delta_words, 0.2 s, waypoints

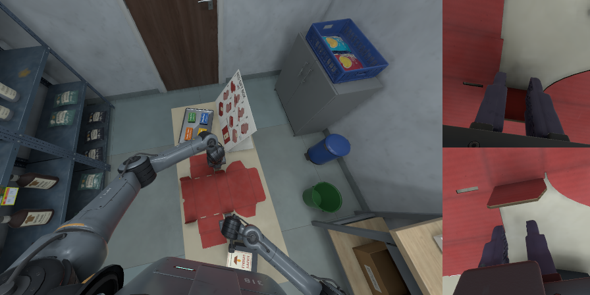R 40 852 -82, 0 100 0, 98 0 22, 24. L -25 851 221, 0 100 0, 98 0 21, 24. Base. Head 9 69. Camera 918, 0 93 36, 100 0 0

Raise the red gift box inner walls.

R left 33 down 3 near 35 tipnear 2 ccw 1 L left 45 down 4 away 18 tipaway 2 cw 1 B500500500 E500500
